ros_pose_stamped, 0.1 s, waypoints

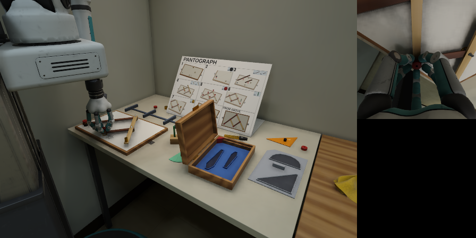R 193 280 833, 0 0 -100, 10 -100 0, 26, tips 0 -21 146, 20 -6 147, 12 17 146, -12 17 146, -19 -6 146. Base. Camera 35 -615 1266, 48 76 -43, 84 -54 -2
pose: {position: {x: 0.1934, y: 0.2798, z: 0.8327}, orientation: {x: 0.999, y: 0.048, z: -0.001, w: 0.001}}
gripper: {position: 0.0258}
thumb: {thumb_x: 0.0000, thumb_y: -0.0212, thumb_z: 0.1463}
index: {index_x: 0.0198, index_y: -0.0064, index_z: 0.1467}
middle: {middle_x: 0.0120, middle_y: 0.0172, middle_z: 0.1465}
ring: {ring_x: -0.0121, ring_y: 0.0168, ring_z: 0.1459}
little: {little_x: -0.0193, little_y: -0.0060, little_z: 0.1460}
base: {forward: 0.0000, left: 0.0000, turn_left: 0.000}

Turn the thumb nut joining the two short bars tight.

pose: {position: {x: 0.1941, y: 0.2794, z: 0.8343}, orientation: {x: 0.889, y: 0.457, z: -0.001, w: 0.002}}
gripper: {position: 0.0274}
thumb: {thumb_x: 0.0000, thumb_y: -0.0203, thumb_z: 0.1463}
index: {index_x: 0.0198, index_y: -0.0065, index_z: 0.1467}
middle: {middle_x: 0.0118, middle_y: 0.0169, middle_z: 0.1465}
ring: {ring_x: -0.0125, ring_y: 0.0170, ring_z: 0.1459}
little: {little_x: -0.0203, little_y: -0.0065, little_z: 0.1460}
base: {forward: 0.0001, left: 0.0006, turn_left: 0.000}
